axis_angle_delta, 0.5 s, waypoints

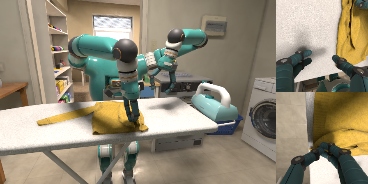R 620 7 925, -14 15 -98, -98 -12 13, 0, tips 0 -3 144, 12 4 147, -12 3 146. L 461 162 986, -1 -24 -97, -7 -97 24, 50, tips 0 34 145, 12 -33 147, -12 -33 147. Camera 1115 -94 1165, -94 22 -28, 22 98 2

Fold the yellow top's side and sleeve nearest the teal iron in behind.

right position: 0.0 -0.1 -1.3; rotation: -0.91 0.41 0.05 2.8; thumb: 0.0 2.3 -1.5; index: 0.0 -2.1 -1.2; middle: 0.0 -2.1 -1.3
left position: 0.0 0.0 0.0; gripper: 5.1; thumb: 0.0 0.0 0.0; index: 0.0 0.0 0.0; middle: 0.0 0.1 0.0
